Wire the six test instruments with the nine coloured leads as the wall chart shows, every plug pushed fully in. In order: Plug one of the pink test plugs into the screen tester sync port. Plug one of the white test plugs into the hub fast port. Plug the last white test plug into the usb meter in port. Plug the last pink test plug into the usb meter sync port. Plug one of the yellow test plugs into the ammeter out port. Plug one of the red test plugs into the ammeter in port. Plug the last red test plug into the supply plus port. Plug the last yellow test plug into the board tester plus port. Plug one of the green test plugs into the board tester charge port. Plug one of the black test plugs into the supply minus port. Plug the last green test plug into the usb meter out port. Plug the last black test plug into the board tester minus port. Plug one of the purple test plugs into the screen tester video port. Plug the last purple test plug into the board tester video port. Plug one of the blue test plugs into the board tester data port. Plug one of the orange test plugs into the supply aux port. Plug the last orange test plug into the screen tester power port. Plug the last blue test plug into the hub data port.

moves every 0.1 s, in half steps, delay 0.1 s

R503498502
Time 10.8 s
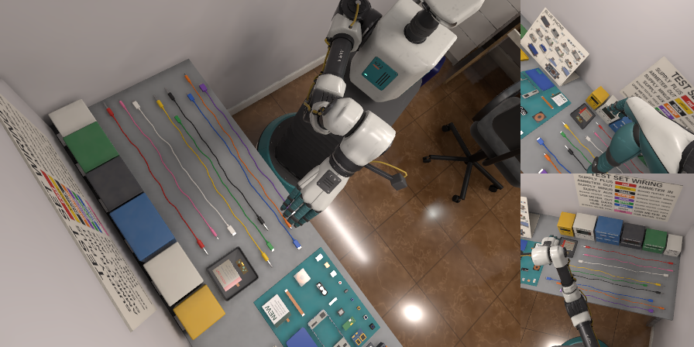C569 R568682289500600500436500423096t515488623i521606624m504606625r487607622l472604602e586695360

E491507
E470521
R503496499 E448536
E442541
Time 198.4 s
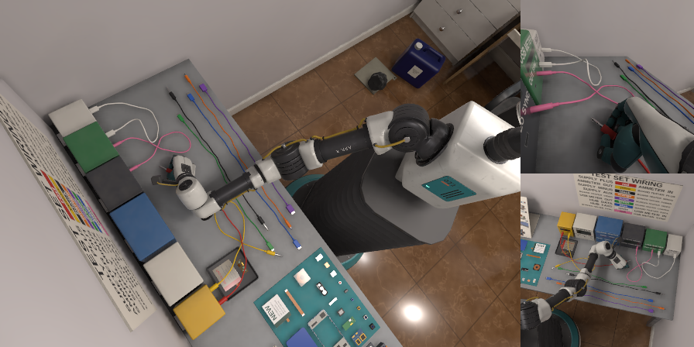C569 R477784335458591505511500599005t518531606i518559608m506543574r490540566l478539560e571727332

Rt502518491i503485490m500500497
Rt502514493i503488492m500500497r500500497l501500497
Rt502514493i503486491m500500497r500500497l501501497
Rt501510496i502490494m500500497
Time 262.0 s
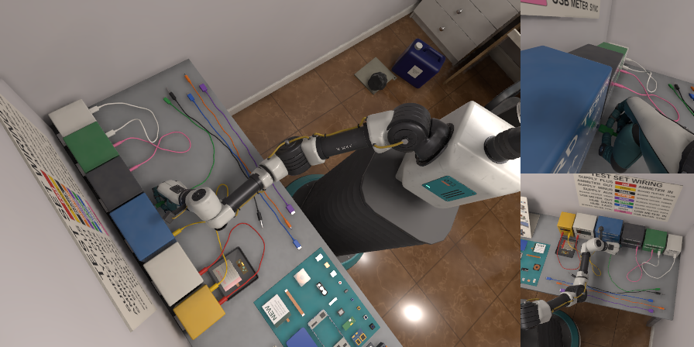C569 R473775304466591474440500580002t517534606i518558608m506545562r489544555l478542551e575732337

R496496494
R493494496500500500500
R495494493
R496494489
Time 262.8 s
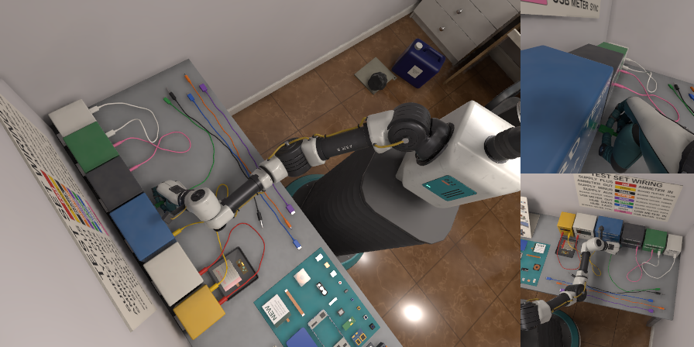C569 R472775304466591475440500580002t517534606i518558608m506545562r489544555l478542551e575732336

R493494488
hold
hold
hold
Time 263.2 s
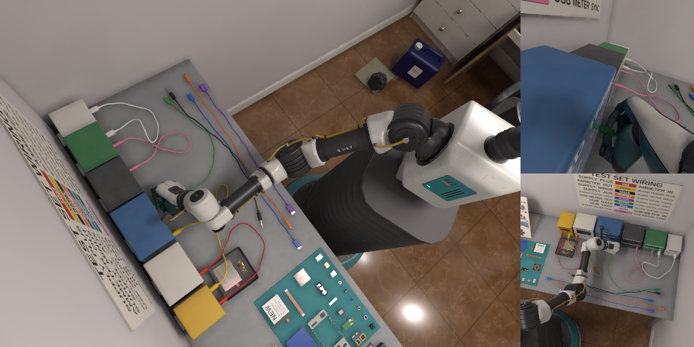C569 R472775304466591475440500580002t516535606i518558608m506545562r489544555l478542551e574731334

R498494495t503509496i502491495
R501496498t499500500i500499500
R503496499t500498500i500502500
Rt500495502i499504500
Rt501496500
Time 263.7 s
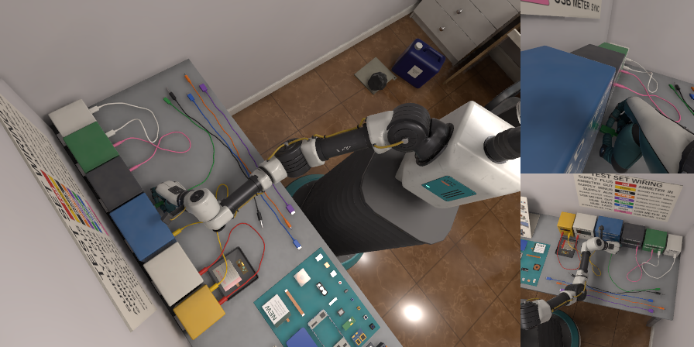C569 R472775303466591475440500580004t515533606i518560608m506545562r489544555l478542551e574732335

R504496502
R508502506t501500499i500502500m500499504r500498504l500499503
R511506510m500499506r500499503
R509506509m500500506r500498507l501498506
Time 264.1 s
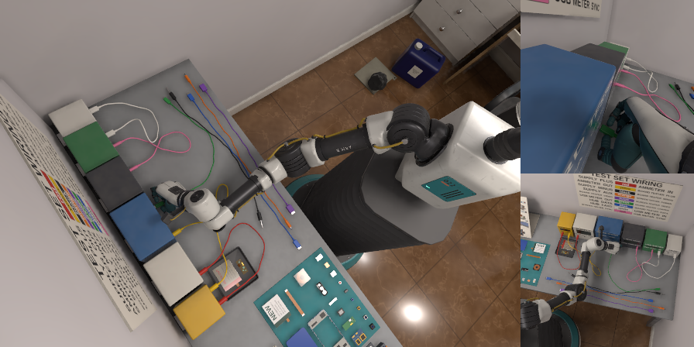C569 R472776304466591475440500580008t516530606i518563608m506544564r490542557l478541552e575732336

R506500505m500500506r500499504l500499503
Rt501500501m500500506l500500503
Rt501504501i501495500r500499504l501499504
Rt501505500m500500503l501499503
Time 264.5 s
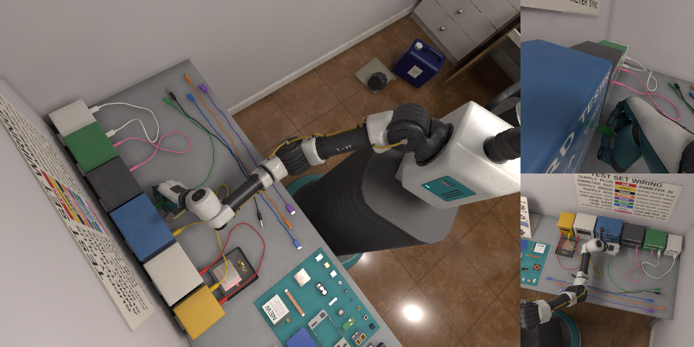C569 R473777305466591475440500580008t517530606i518563608m506544572r490541562l478540557e575732337

Ri500495500
Rt500498500i500495500
Rt500500498i500497498
Rt501508495i502491494m500500497r500500498l501500498
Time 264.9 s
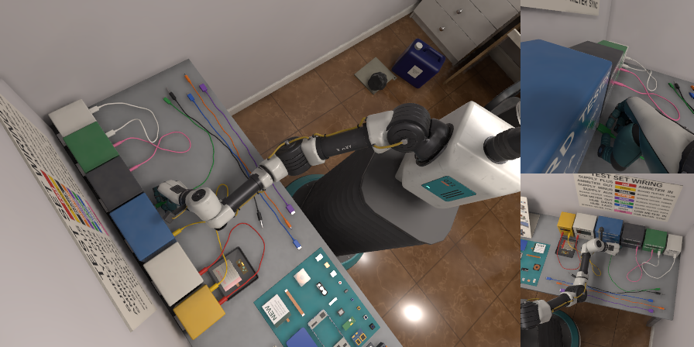C569 R473777305466591475440500580003t517532607i518557608m507544574r490540566l478539559e575732337

Rt502516491i503487491r500500497
Rt502518491i503486491m500500497l501500497
Rt502519490i503484490m500500497r500500497
R502494501t502519489m500500497r500500497l501500497
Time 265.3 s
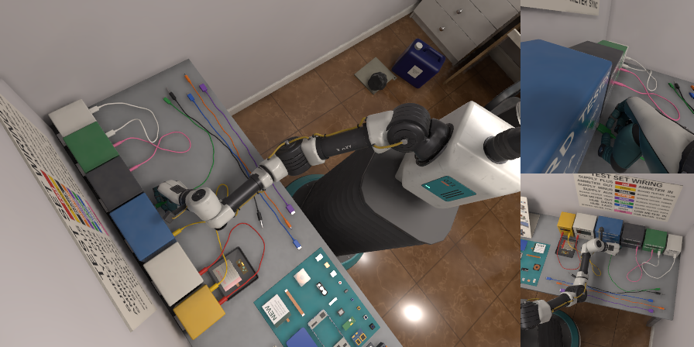C569 R473777305466591475440500580002t518534606i519557608m507544571r490540563l479539557e575732337

R501490498i503483489m500500497
Rm500500497r500501497l500501498
R500492496m500500497l500500498
R499492493
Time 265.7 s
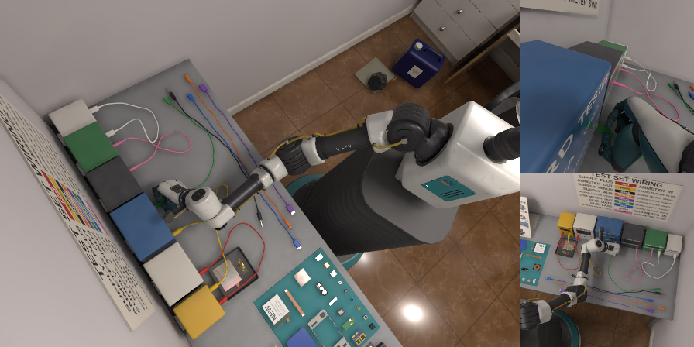C569 R473776305467591475440500580001t517534607i519558608m507544567r490540559l479540554e575732337

R498492490m500500497r500501498l500501498
R499492488
R498492486
R496492489m500501499r500501499l500501499
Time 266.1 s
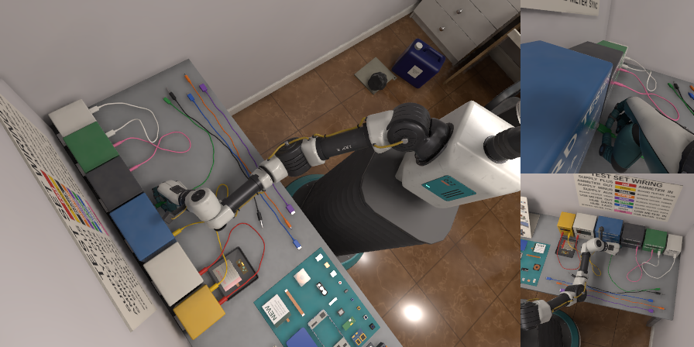C569 R473776304467591475441500581001t516535606i519558609m507544564r490541557l478541552e575732336

R493490492
R495492491
R497492487
R496492489
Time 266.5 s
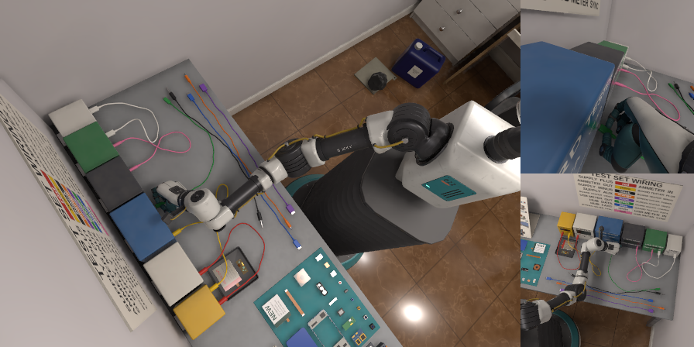C569 R473776304466591475441500581001t516535606i519558609m507545563r490542556l478541551e575732335

R495492493t504517490i504481487r499501499
R495492491
R499492488
R496492489
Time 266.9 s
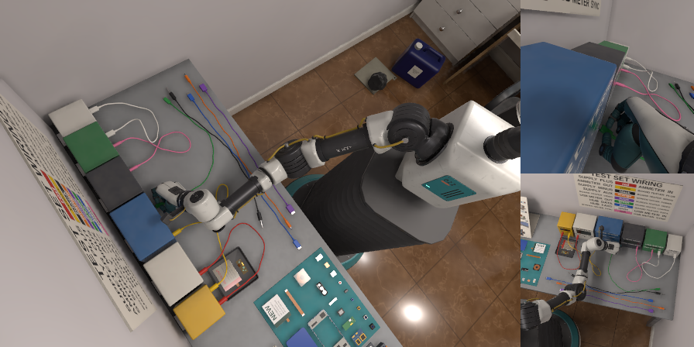C569 R472776303467591475441500581001t517535606i518558609m507545563r490543556l478541551e575732335

R494494495
R495494491
R497492487
hold
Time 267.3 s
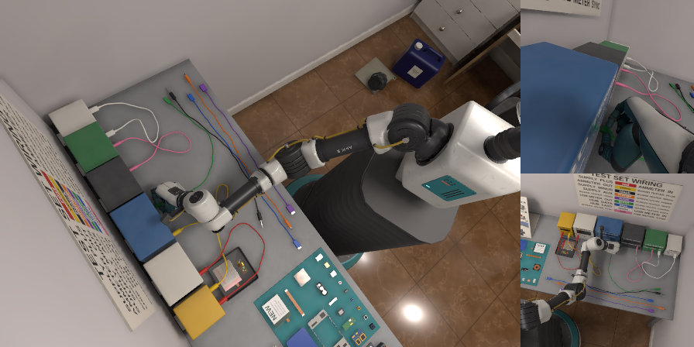C569 R472776303467591475441500581001t518535606i518558609m507545563r489543556l478541551e574731334

R495492491
hold
hold
R497492492
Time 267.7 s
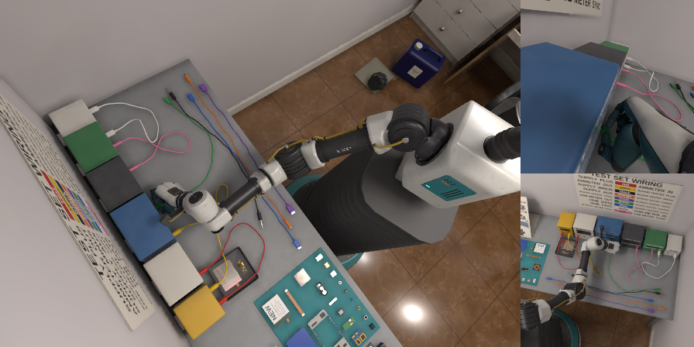C569 R471776303467591475441500580001t518535606i518558609m507545563r489543556l478541551e574731333

hold
hold
R508494502
R519498511
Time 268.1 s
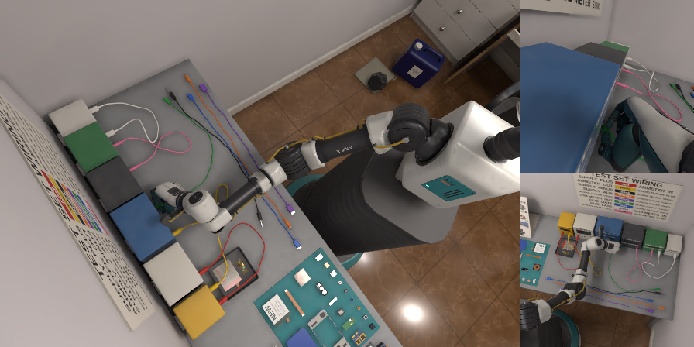C569 R471776303466591475441500580001t518535606i518558609m507545563r489543556l478541551e574731333

R532504525
R543508535
R546512538
R545512535
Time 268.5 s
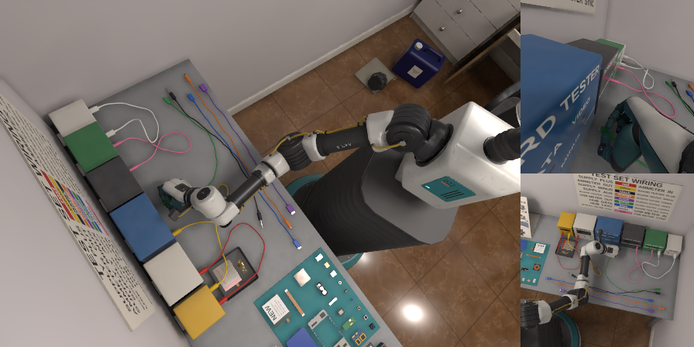C569 R478778307466591475440500580002t519534607i518557609m507545563r489543556l478541551e577734342

R541516534
R539518530
R531520524
R522518515t500520486i503485490
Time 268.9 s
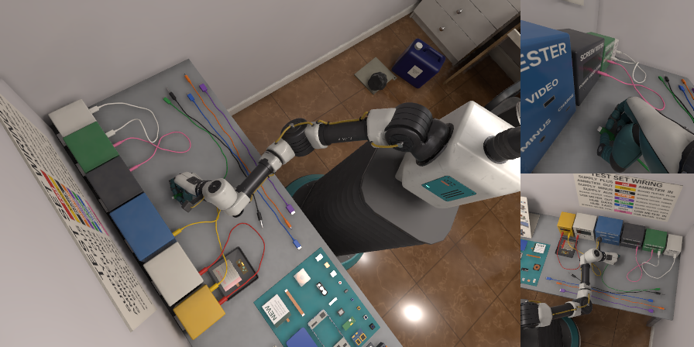C569 R485781314466591475440500580001t519532609i519553605m507545563r489543556l478541551e581735355

R512512508t501521485i501491499
Rt502517488i500497505
R504504502t501517488i500496505
Rt502521486i500494503
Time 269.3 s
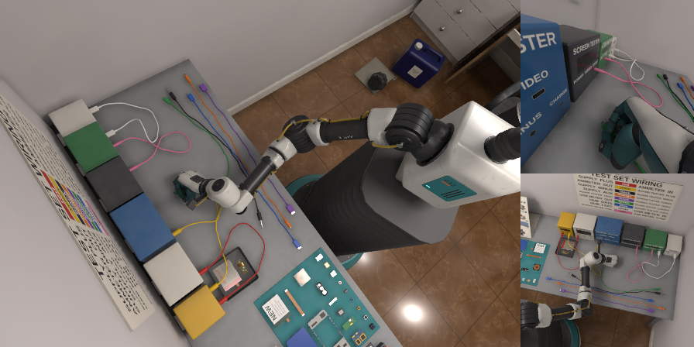C569 R487783315466591475440500580000t519538607i522543597m507545563r489543556l478541551e582735358

Rt501514492i499500506r500500501
Rt502521487i500494502
Rt502518489i501496503m500500501l501500501
R503498499t501516491i500498504m500500502r500500501
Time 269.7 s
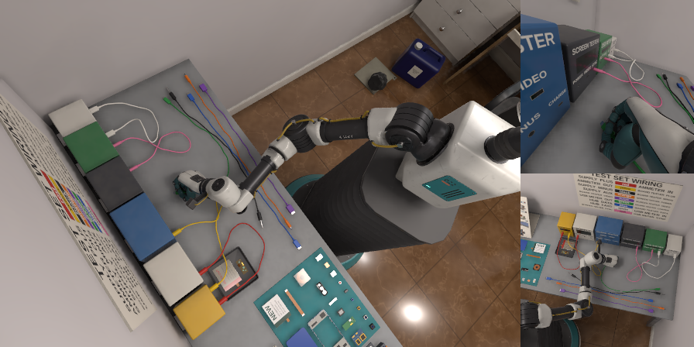C569 R487783316466591475440500580000t518538609i521542598m507545563r490543557l478541551e582735358

R504486500501502498500t501512492i499500505m500499503r500499502l501499502
R511476505500510500500t501510493i499502506m500500502
R521472512500518500500t501503495i498511507m500499505r500498503
R529478519500526500500t501494496i498518508m500499507r500498504l500499505
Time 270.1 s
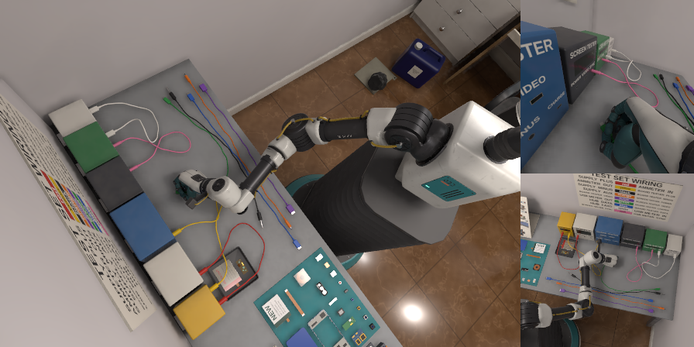C569 R488780316465591476444500583000t517538610i521542599m507544566r490542559l479540553e582735359

R530480521500528500500t500490498i497520508m499499507r501498504
R523486516500524500500i497517507r500498503l500499504
R513490509t500495500i498508501r500500502l501499502
Rt500499499r500500502l500500502
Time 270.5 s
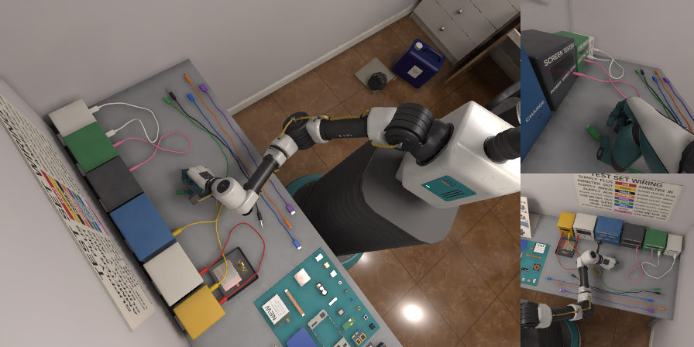C569 R493778320462591482458500591009t517529608i518563608m506543574r490539563l478539558e582735360

hold
Rr500501501l500500501
Rr500501501
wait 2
R495502496500510500500
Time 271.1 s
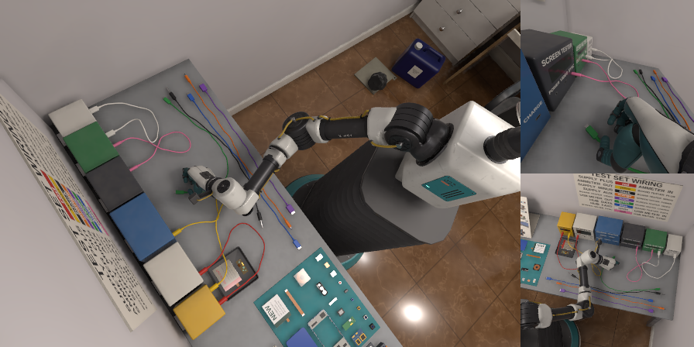C569 R493777320462591483459500591011t517528607i517566607m506543574r490540566l478539560e582735360

R489504490500522500500
R485506486500528500500
R485506486499528502500
R486508487499530502500
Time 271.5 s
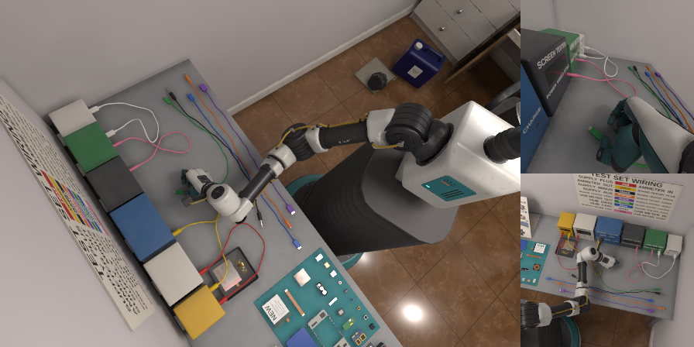C569 R491779319460591488472500596011t517528607i517566607m506543574r490540566l479539560e582737351

R488508488502528501500
R493512492502518501500
R499518497
R502520501
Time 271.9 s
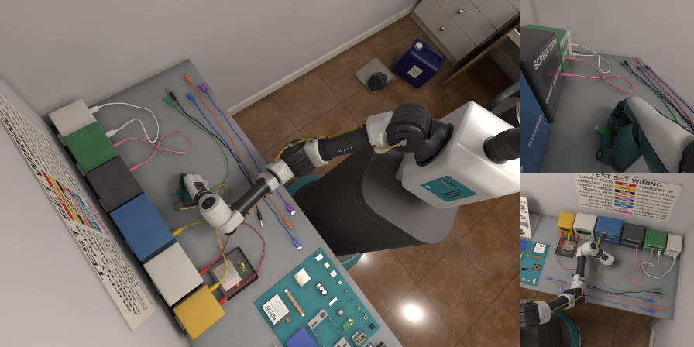C569 R488782317458591495487500599011t517528607i517566607m506543574r490540566l479539560e580737338

R504520502
hold
R504506502
Ri500500501
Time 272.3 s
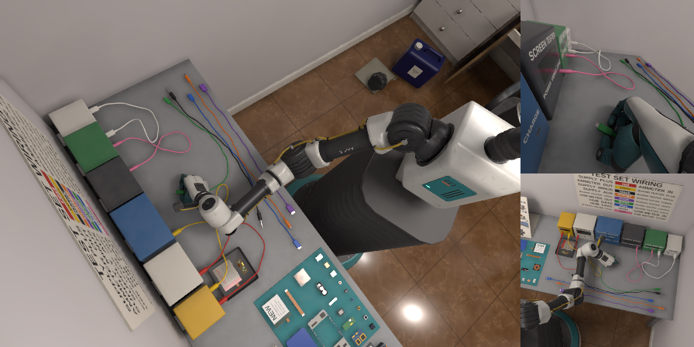C569 R488784317458590495487500599010t518529606i518565607m506543574r490540566l479539560e580737336

Rt499504501i500496501
hold
Ri500495500
Rt500503500i501495500
Ri501495500
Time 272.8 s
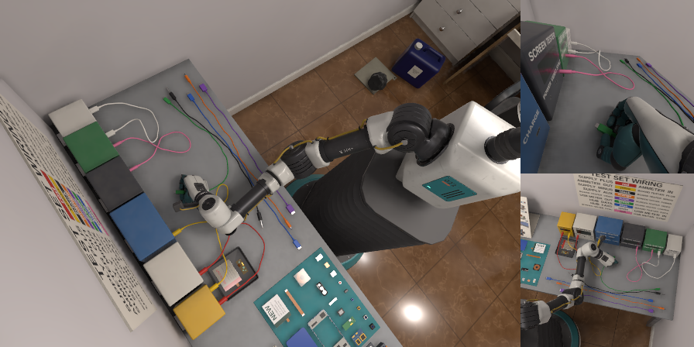C569 R488784317458590495487500599005t518532606i518562608m506543573r490540566l479539560e580737336

Ri500495500
Rt499498500i499500500
Rt500505497i501495497m500501499r500500499l500500499
Rt501512494i502489494m501500497r500500497l501500497
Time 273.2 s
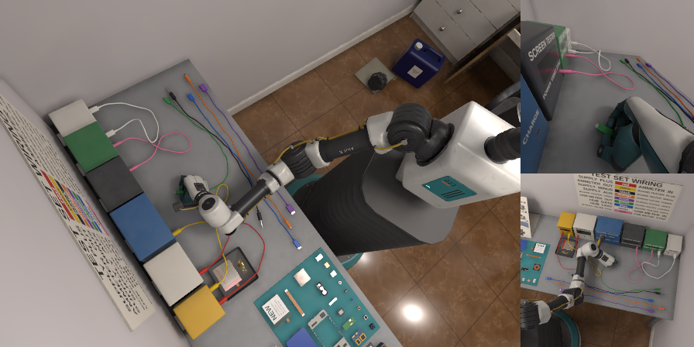C569 R488784317458590495487500599003t518532605i518558607m506543573r490540566l479539560e580737336

Rt501517492i503485492
Rm500500497r500500497l501501497
Rt501517491i503484491m500500497r500500497l501501497
Rm500500497
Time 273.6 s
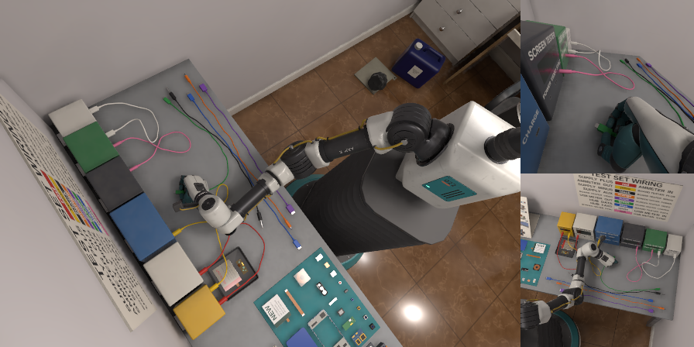C569 R488784317458590495487500599001t519534605i519558607m506543570r490540562l479539556e580737336

Ri503483490m500500497r500500497l500500498
hold
Rm500500497r500501497l500500498
R502492501498492499500
R502470501498480499500
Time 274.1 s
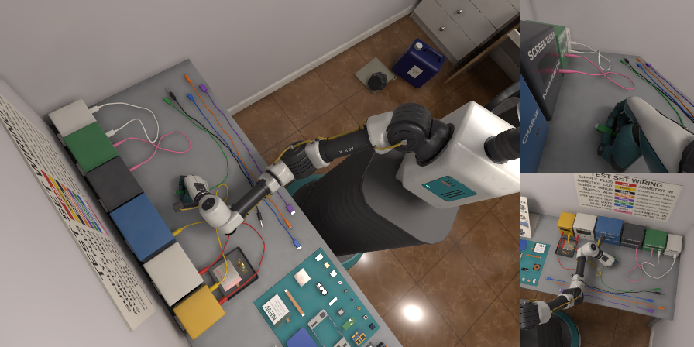C569 R488784317458590495487500599001t519534606i519558607m506543566r491540559l479540553e580737336

R500454500500470500500m500501498r499501499l500501499
R499454497500466500500t501513493i502487492r499501499
R500466496500466500500t500509496i501491495m500501498r499501498l500501498
R496474494500466500500t501507496i501492495m500501499r500501499
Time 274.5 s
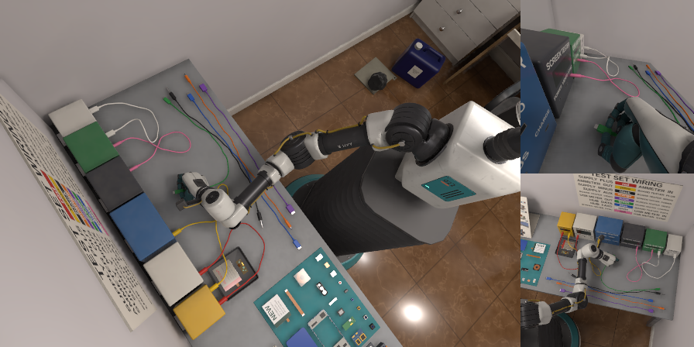C569 R488779317460591487470500596001t518534606i519558608m506544563r490542557l479541552e580737346

R495480493500466500500r500501499l500501499
R493482492500464500500r500501500
R495482491500464500500
R495480491500466500500
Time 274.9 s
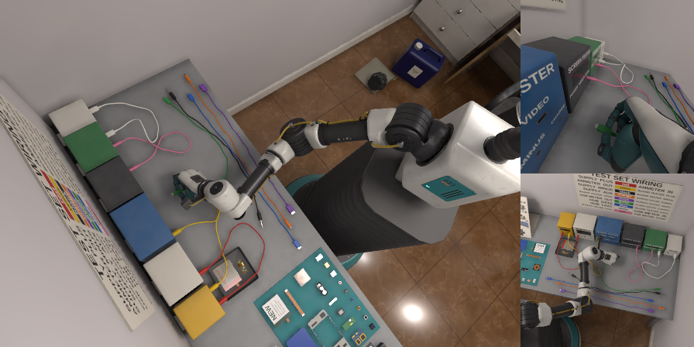C569 R486775315464591478449500586002t519534606i519558608m506545562r490543556l478542551e580734356

R496484494500472500500
R499490497
hold
R503496499
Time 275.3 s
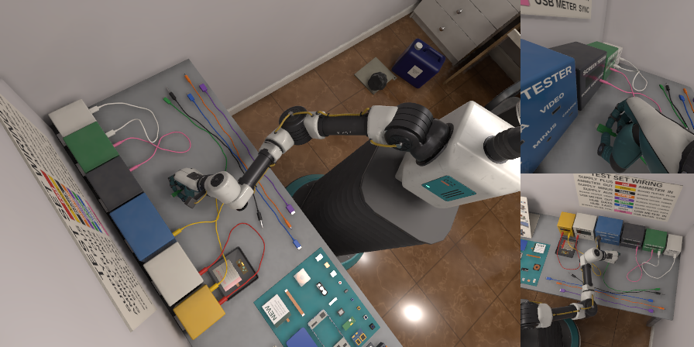C569 R486773313469591472434500575002t519534606i519558608m506545562r490543556l478542551e578730363

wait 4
R502496501
hold
hold
hold
R479500488499506502500
R460504473499512502500
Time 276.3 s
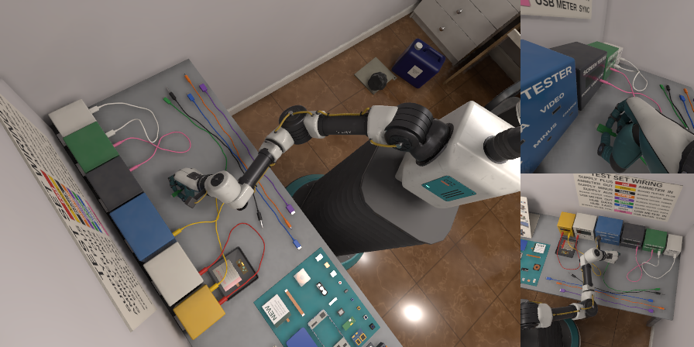C569 R486772313469591472434500575002t519534606i519558608m506545562r490543556l478542551e578730363

R453508464
R461508465500506500500t500509495i502491494
R472504475t500511494i502489493
R482498482t500513493i502487492
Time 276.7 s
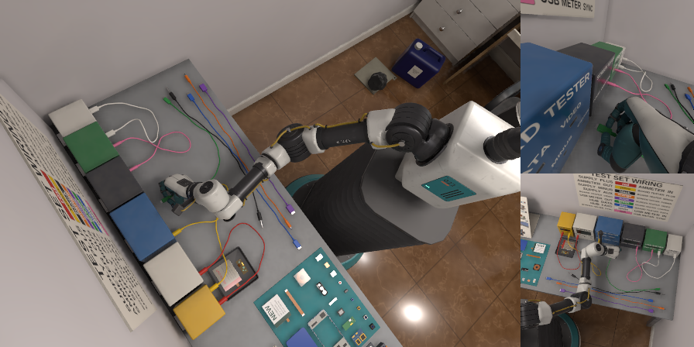C569 R477774308467591474438500579002t519534606i519558608m506545562r490543556l478542551e576733347

R487496489t501512494i502488493
R493496492t500507497i501492496
Rt501507497i499492495
R500496496
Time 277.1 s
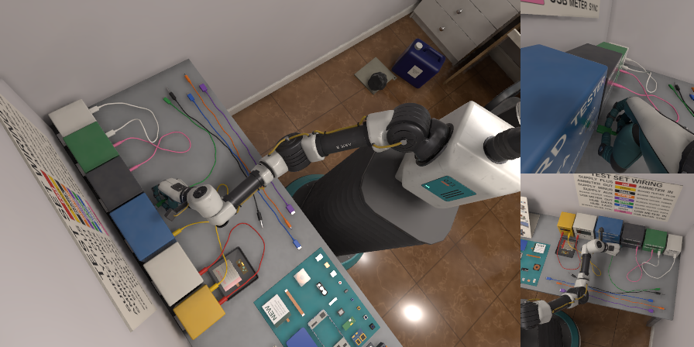C569 R474775305467591474439500579002t518534606i520558608m506545562r490543556l478542551e575732340

R501496498
R498496499
R496494498t502509495i502490494
R497494496t502511494i502489493
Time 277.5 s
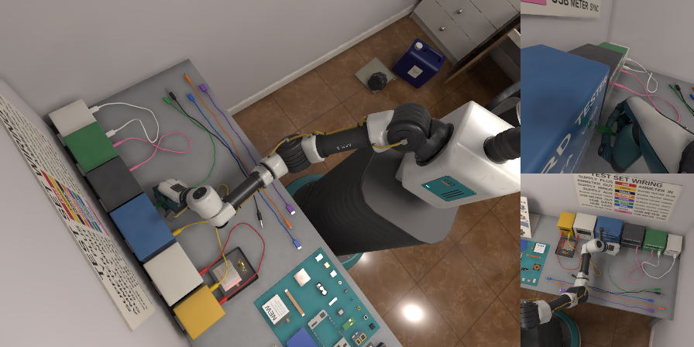C569 R473775305466590474439500579002t518534606i518558608m506545562r490543556l478542551e575732339

R498494495500502500500t502513494i503487492
Rt502515492i503486490
Rt503516491i504484489
Rt504517490i504483488
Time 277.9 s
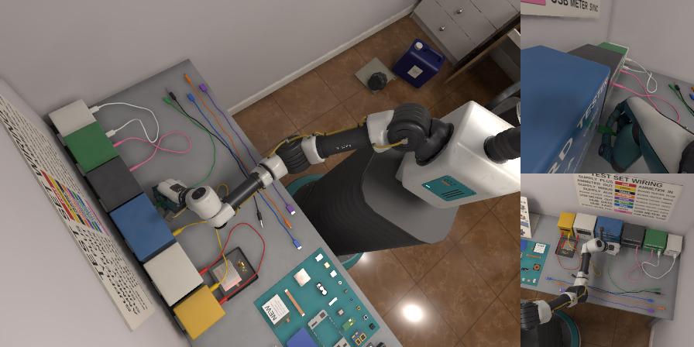C569 R473775305466591474439500580002t517534606i518558608m506545562r490543556l478542551e575732338

Rt503517491
R501496494
R501494489
R499494488500502500500
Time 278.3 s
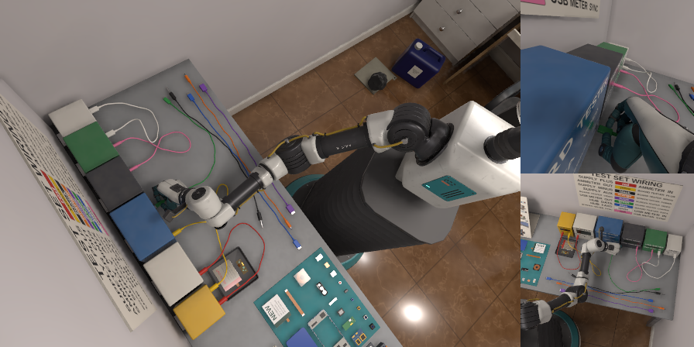C569 R473775305466591474440500580002t517534606i518558608m506545562r490543556l478542551e575732338

R493492492
R493494492
R495494487499500502500
R496496485
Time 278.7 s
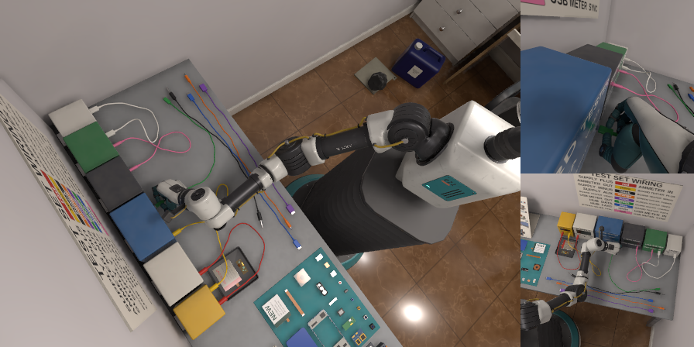C569 R473774305466591475441500580002t516534606i518558608m506545562r490543556l478542551e575732337

R492496489
R490496493
R492494489
R495494487
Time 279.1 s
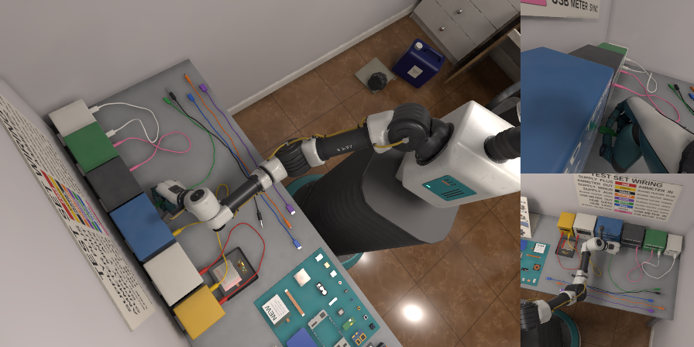C569 R472775304466591475441500581002t515534606i518558608m506545562r490543556l478542551e574731335

Rt506517490
hold
hold
hold
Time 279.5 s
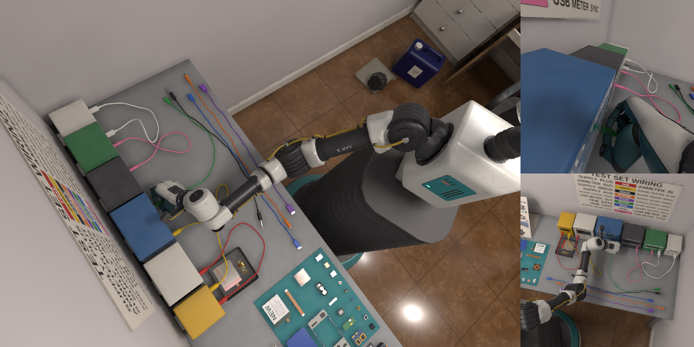C569 R471774303466591475441500581002t516534606i518558608m506545562r490543556l478542551e574731335

hold
hold
hold
R499496497t503513493i503487492
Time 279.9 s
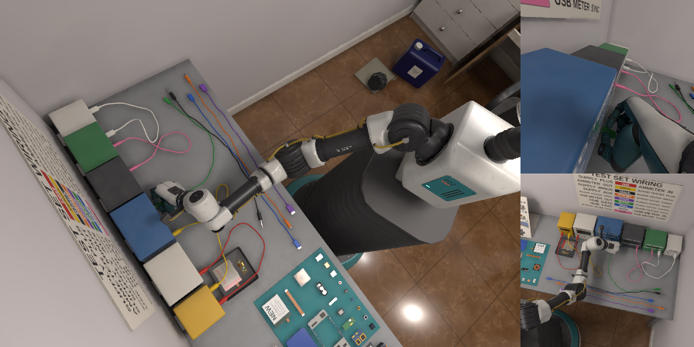C569 R471775303466590475441500581002t518534606i518558608m506545562r490543556l478542551e574731334

R503496499t501505498i501495498
Rt500499500i500501500
R502496501t500496501i500503500
Rt500494502i500505500
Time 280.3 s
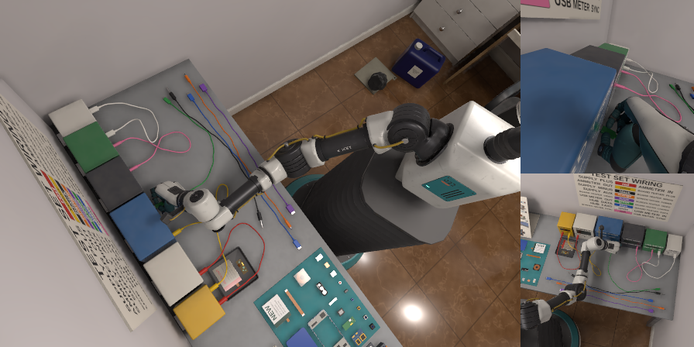C569 R471775303466590475440500580002t518534606i518558608m506545562r490543556l478542551e574731335

Rt499493501i499508500m500499505r500500503l500498504
R507496504t499497500m500498507r500499504l500499503
R513496506t499499499m500498508r500498507l501498505
R514506507i500501500m500500506r500499504
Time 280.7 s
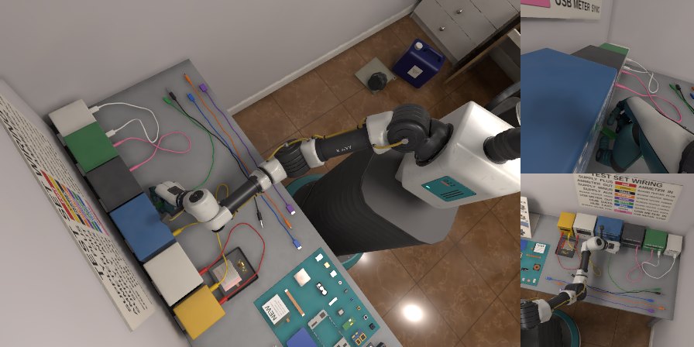C569 R471775303466590475440500580013t518527607i518566608m506544567r490542558l478540553e574732335

R513514509m500501505r500501503l500500502
R511512505r500500502l500500502
Rr500500502l501499502
Rl501499503
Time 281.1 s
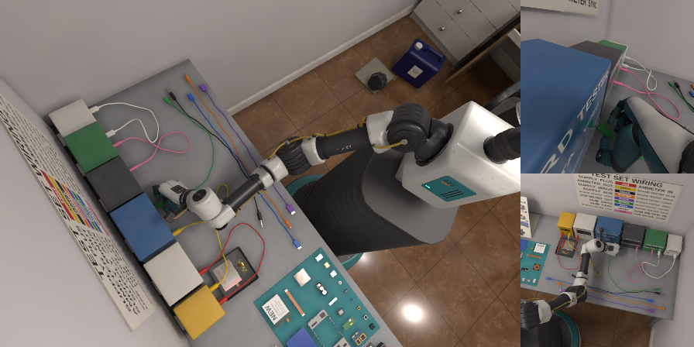C569 R474777305466590475441500580013t517527607i518567608m506544574r490542563l478540557e576733338

Rt500505500i500495500r500499502
hold
Ri500495500
Rt500502500i501495500
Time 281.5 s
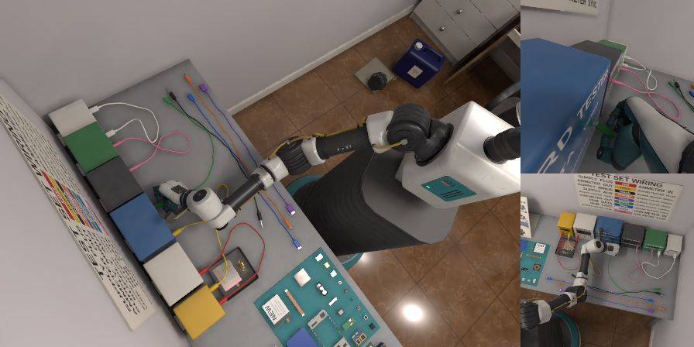C569 R474777304466590475440500580007t517531607i518563608m506544574r490540566l479539560e576733338

Ri501495500
Rt500502500i501495500
Rt500503500
Rt501505497i501494496m500500499r500500499l500501499
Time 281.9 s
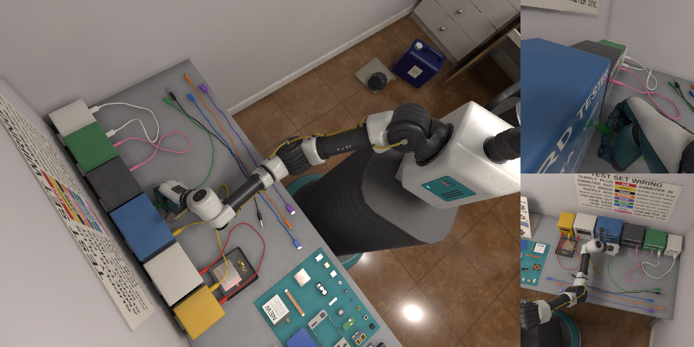C569 R474777305466590475440500580003t517533607i519558609m506544574r490540566l479539560e576733338

Rt502512493i502488492m500500497r500500497l500500498
Rt502517489i503483488l501500497
Ri504484489m500500497r500500497l501500497
Rt502518490i504482489m500500497r500500497
